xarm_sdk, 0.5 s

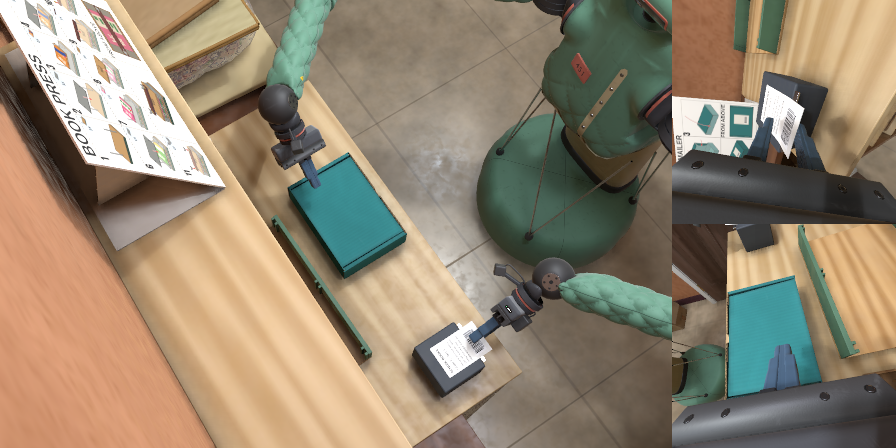R 854 -148 131, 0 67 -74, 100 0 0, 0. L 742 346 94, 83 0 -55, -55 0 -83, 30. Base. Camera 1188 518 1776, -18 -31 -93, -84 54 -2
right.set_servo_cartesian([854.2, -147.8, 131.4, -180.0, -41.8, 90.1])
right.set_gripper_position(0)
left.set_servo_cartesian([741.9, 346.3, 93.9, -123.5, 0.1, -90.0])
left.set_gripper_position(232)
base.move(0.0, 0.0, 0.0)

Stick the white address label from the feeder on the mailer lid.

right.set_servo_cartesian([854.7, -147.7, 130.8, -179.9, -41.9, 90.1])
left.set_servo_cartesian([743.5, 346.0, 93.2, -123.1, -0.1, -89.9])
left.set_gripper_position(64)
base.move(0.1, 0.0, 0.0)
